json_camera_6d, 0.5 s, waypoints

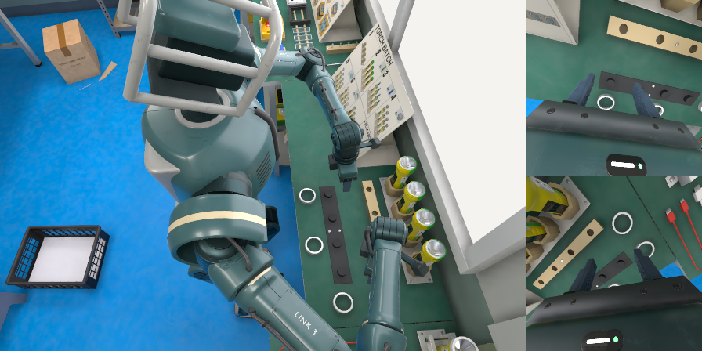R 285 233 855, 16 56 82, -42 79 -46, 68. L 245 6 1024, 17 50 85, 5 86 -51, 68. Base. Camera 1007, -7 -51 -86
{"right": {"position": [0.285, 0.233, 0.855], "rotation": [0.896, 0.268, -0.354, -0.416, 0.786, -0.458], "gripper": 0.068}, "left": {"position": [0.245, 0.006, 1.024], "rotation": [0.983, -0.136, -0.121, 0.055, 0.857, -0.513], "gripper": 0.068}, "base": [0.000, 0.000, 0.000]}

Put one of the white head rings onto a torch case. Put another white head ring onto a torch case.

{"right": {"position": [0.218, 0.332, 0.903], "rotation": [0.725, 0.455, -0.518, -0.664, 0.662, -0.347], "gripper": 0.068}, "left": {"position": [0.144, 0.047, 1.080], "rotation": [0.970, -0.168, -0.175, 0.056, 0.857, -0.512], "gripper": 0.068}, "base": [0.000, 0.000, 0.000]}
